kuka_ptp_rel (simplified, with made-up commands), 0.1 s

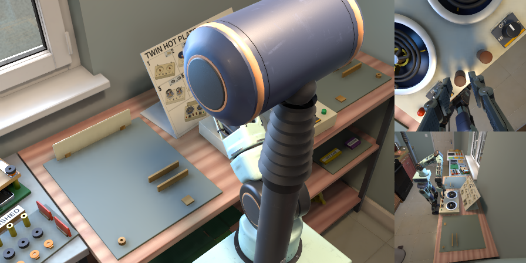R joints 11 60 -65 97 59 65 119, 345 -414 110, 0 0 -100, -53 -85 0, 36. Torso joints 440. Base. Camera -345 502 1085, 58 -47 -67, -64 -77 -1

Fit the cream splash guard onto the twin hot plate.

PTP_REL {A1 -2.83, A2 -0.61, A3 -0.87, A4 0.63, A5 -0.69, A6 -0.01, A7 -0.82}
